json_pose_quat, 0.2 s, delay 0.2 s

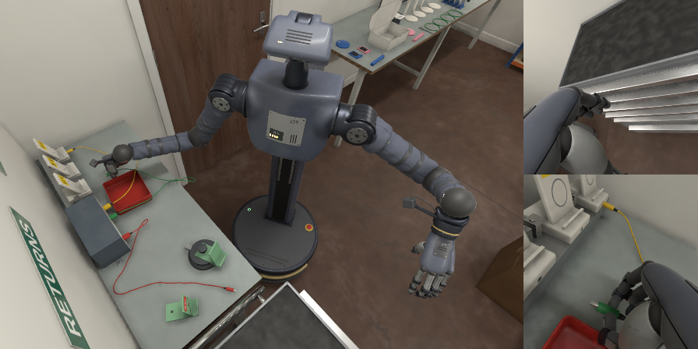R 275 -711 41, 24 -15 -96, -52 -86 0, 0, tips 18 36 106, 19 55 108, 7 46 61, -11 44 54, -23 43 49. L 432 457 322, 0 0 -100, -100 0 0, 96, tips 15 12 123, 21 -106 124, 4 -106 125, -13 -107 122, -28 -104 102. Base. Camera 839 125 1107, -59 -16 -79, -31 95 4
{"right": {"position": [0.275, -0.711, 0.041], "rotation": [0.038, 0.954, -0.265, 0.138], "gripper": 0.000, "thumb": [0.018, 0.036, 0.106], "index": [0.019, 0.055, 0.108], "middle": [0.007, 0.046, 0.061], "ring": [-0.011, 0.044, 0.054], "little": [-0.023, 0.043, 0.049]}, "left": {"position": [0.432, 0.457, 0.322], "rotation": [0.000, 0.707, -0.707, 0.000], "gripper": 0.096, "thumb": [0.015, 0.012, 0.123], "index": [0.021, -0.106, 0.124], "middle": [0.004, -0.106, 0.125], "ring": [-0.013, -0.107, 0.122], "little": [-0.028, -0.104, 0.102]}, "base": [0.000, 0.000, 0.000]}

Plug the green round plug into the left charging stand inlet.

{"right": {"position": [0.298, -0.725, 0.040], "rotation": [0.034, 0.956, -0.261, 0.130], "thumb": [0.019, 0.048, 0.099], "index": [0.022, 0.041, 0.098], "middle": [0.007, 0.045, 0.062], "ring": [-0.011, 0.044, 0.055], "little": [-0.022, 0.042, 0.050]}}
